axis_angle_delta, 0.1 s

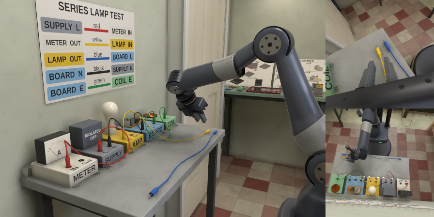R 502 -193 74, -19 -65 -74, -97 24 4, 22. Base. Camera 156 805 356, 45 -86 -22, -89 -46 0

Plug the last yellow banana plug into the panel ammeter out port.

position: -0.1 -0.7 -0.6; rotation: -0.20 -0.52 0.83 1.2
base: 0.0 0.0 0.0
